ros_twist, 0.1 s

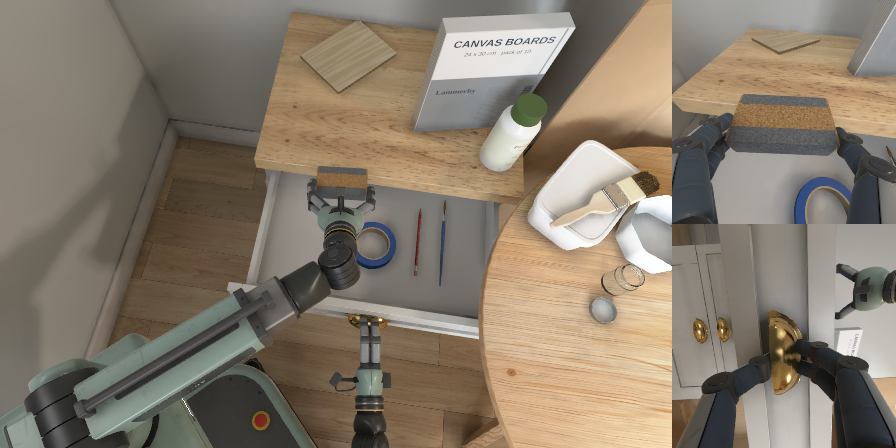R 534 53 23, 60 80 2, -1 -1 100, 11, tips 0 -11 143, 12 17 146, -12 16 144. L 639 298 161, 55 66 -51, 77 -64 0, 105, tips 0 61 147, 12 -62 148, -12 -62 147. Camera 344 -28 1006, 26 29 -92, 80 -60 4

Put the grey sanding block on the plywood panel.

right_twist: {linear: {x: 0.000, y: 0.000, z: 0.000}, angular: {x: 0.00, y: 0.00, z: 0.00}}
right_gripper: {position: 0.000}
right_thumb: {thumb_x: 0.000, thumb_y: 0.000, thumb_z: 0.000}
right_index: {index_x: 0.000, index_y: -0.010, index_z: -0.010}
right_middle: {middle_x: 0.000, middle_y: 0.000, middle_z: 0.000}
left_twist: {linear: {x: 0.124, y: 0.163, z: 0.057}, angular: {x: 0.10, y: -0.02, z: -0.14}}
left_gripper: {position: 0.091}
left_thumb: {thumb_x: 0.000, thumb_y: 0.000, thumb_z: 0.000}
left_index: {index_x: 0.000, index_y: 0.000, index_z: 0.000}
left_middle: {middle_x: 0.000, middle_y: 0.000, middle_z: 0.000}
